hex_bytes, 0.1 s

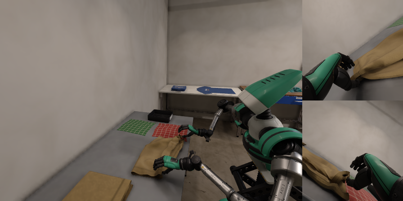R 236 611 1088, -87 48 10, -48 -88 6, 35, tips 15 22 124, 21 72 125, 4 72 125, -12 73 122, -28 74 109. L 46 631 718, -55 82 18, 78 58 -24, 45, tips 15 -17 124, 21 -77 125, 4 -77 125, -12 -77 122, -27 -79 109. Base. Camera 681, 0 29 96, 100 1 0

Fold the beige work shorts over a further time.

7EC8077E08208097F4A2A8008008008008008008008008008008008008008008007F27FA7D97F27FC81587A800800800800800800800800800800800800800800800800800800
